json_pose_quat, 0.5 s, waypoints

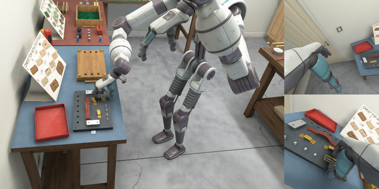R 674 -24 828, 0 0 -100, 94 -34 0, 18, tips 24 31 133, 26 85 135, 9 55 93. L 646 427 1414, 0 0 -100, -100 0 0, 119, tips 21 14 152, 30 -130 154, 6 -130 154. Base. Camera 1180 1110 1906, -45 -63 -64, -86 51 10
{"right": {"position": [0.674, -0.024, 0.828], "rotation": [0.001, 0.817, 0.577, 0.000], "gripper": 0.018, "thumb": [0.024, 0.031, 0.133], "index": [0.026, 0.085, 0.135], "middle": [0.009, 0.055, 0.093]}, "left": {"position": [0.646, 0.427, 1.414], "rotation": [0.000, 0.706, -0.708, 0.000], "gripper": 0.119, "thumb": [0.021, 0.014, 0.152], "index": [0.030, -0.130, 0.154], "middle": [0.006, -0.130, 0.154]}, "base": [0.000, 0.000, 0.000]}

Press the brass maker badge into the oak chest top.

{"right": {"rotation": [-0.003, 0.817, 0.577, 0.001], "gripper": 0.011, "thumb": [0.024, 0.036, 0.133], "index": [0.026, 0.080, 0.135]}, "left": {"position": [0.646, 0.427, 1.415], "rotation": [0.001, 0.707, -0.708, -0.001]}}
